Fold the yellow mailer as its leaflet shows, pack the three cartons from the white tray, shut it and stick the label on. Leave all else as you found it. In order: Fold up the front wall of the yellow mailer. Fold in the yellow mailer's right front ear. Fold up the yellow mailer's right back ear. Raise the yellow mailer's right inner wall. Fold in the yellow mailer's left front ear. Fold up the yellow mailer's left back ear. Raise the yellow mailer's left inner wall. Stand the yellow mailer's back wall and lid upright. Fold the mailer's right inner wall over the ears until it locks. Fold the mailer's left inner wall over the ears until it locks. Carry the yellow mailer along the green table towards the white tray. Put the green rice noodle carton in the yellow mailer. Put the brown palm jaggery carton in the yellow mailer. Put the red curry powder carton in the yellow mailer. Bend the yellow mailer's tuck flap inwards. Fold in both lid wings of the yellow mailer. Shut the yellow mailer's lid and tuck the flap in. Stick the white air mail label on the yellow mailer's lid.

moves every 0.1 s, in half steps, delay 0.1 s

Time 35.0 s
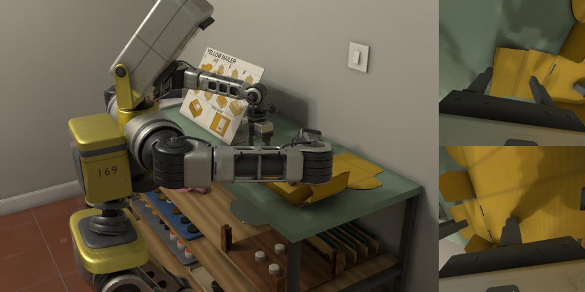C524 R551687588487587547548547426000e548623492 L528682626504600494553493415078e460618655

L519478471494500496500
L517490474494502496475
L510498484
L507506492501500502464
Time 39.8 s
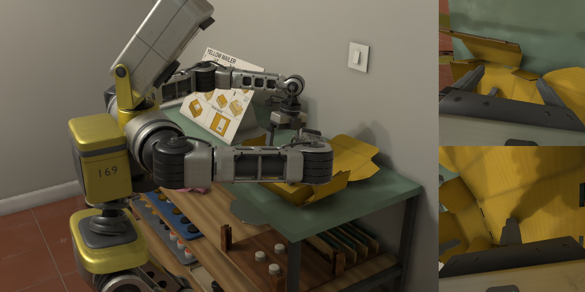C524 R550687588486587547548548426000e548623492 L546672614486599491583517553110e484614636

L452510470496504506500
L450520469495506509500
L458530472495506509500
L469536477496504506500
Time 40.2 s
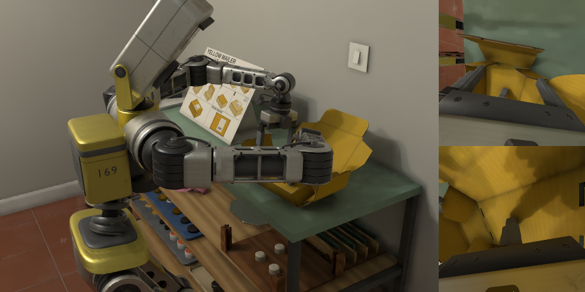C524 R550687588486587547548548426000e548623493 L538669609489599493584513552110e479611641

L480540485499500503500
L488542493501498502500
L492538497498500505500
hold
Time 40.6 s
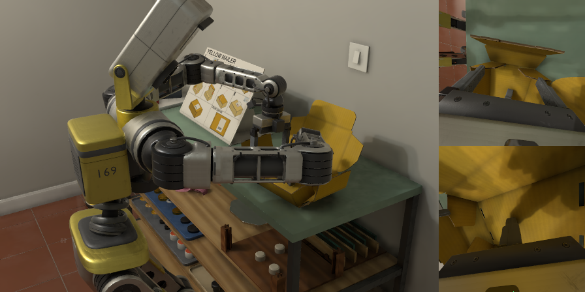C524 R550687588487587547548548426000e548623493 L535670606496600497585505553109e476611644

hold
L496534497498500505486
L501536497503500496471
L501534497500500500500
